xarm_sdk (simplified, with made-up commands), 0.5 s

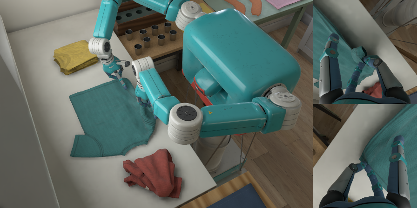R 371 -340 823, -29 0 -96, 96 0 -29, 0, tips 0 -3 124, 83 0 119, 0 6 124, -76 0 122. L 339 -96 872, -5 0 -100, -100 -1 5, 0, tips 0 6 124, 77 0 121, 0 -7 123, -76 0 121. Base. Camera 644 559 1799, -29 -54 -79, -89 46 1
right.set_servo_cartesian([370.6, -340.0, 822.7, -163.1, -0.1, 90.1])
right.set_gripper_position(0)
right.move_thumb(0.0, -2.9, 124.1)
right.move_index(82.7, 0.0, 119.0)
right.move_middle(0.0, 6.3, 123.8)
right.move_ring(-75.6, 0.0, 121.5)
left.set_servo_cartesian([338.6, -96.2, 872.3, 176.9, -0.2, -89.6])
left.set_gripper_position(0)
left.move_thumb(0.0, 5.6, 124.3)
left.move_index(77.4, 0.0, 121.2)
left.move_middle(0.0, -7.5, 123.4)
left.move_ring(-75.5, 0.0, 121.5)
base.move(0.0, 0.0, 0.0)

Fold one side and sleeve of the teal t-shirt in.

right.set_servo_cartesian([382.0, -340.5, 820.8, -157.7, -0.2, 90.0])
right.move_thumb(0.0, 23.2, 103.3)
right.move_index(84.2, 0.0, 118.3)
right.move_middle(0.0, -28.6, 93.0)
right.move_ring(-75.8, 0.0, 121.0)
left.set_servo_cartesian([394.4, -97.0, 884.8, 171.9, -0.2, -89.6])
left.move_thumb(0.0, -21.3, 103.7)
left.move_index(75.3, 0.0, 122.4)
left.move_middle(0.0, 26.2, 93.8)
left.move_ring(-75.1, 0.0, 121.7)
